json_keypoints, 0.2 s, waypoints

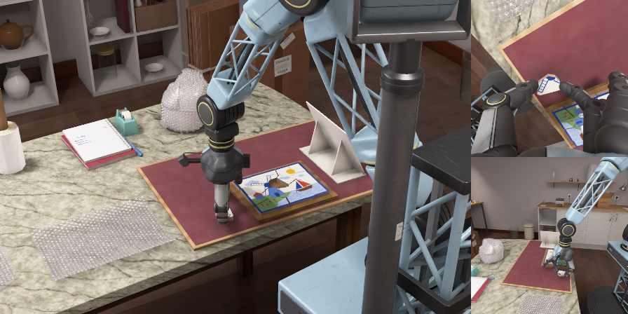R 546 108 814, 2 -1 -100, 79 -62 2, 40, tips 0 -33 175, 30 113 166, 0 29 178, -30 112 167. Base. Camera -690 913 1878, 70 -48 -53, -57 -82 -2
{"arm": {"points": [543.2, 109.6, 933.6, 522.5, 126.7, 812.9, 569.2, 90.0, 814.3], "thumb": [0.0, -33.5, 175.5], "index": [30.3, 112.9, 166.5], "middle": [0.0, 29.3, 178.3], "ring": [-30.3, 112.0, 166.9]}, "base": [0.0, 0.0, 0.000]}

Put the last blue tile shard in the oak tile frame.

{"arm": {"points": [547.3, 86.4, 940.8, 531.7, 98.0, 820.4, 568.1, 72.5, 821.4], "thumb": [0.0, -29.9, 174.4], "index": [30.3, 109.5, 169.1], "middle": [0.0, 23.1, 176.9], "ring": [-30.3, 106.8, 169.6]}}
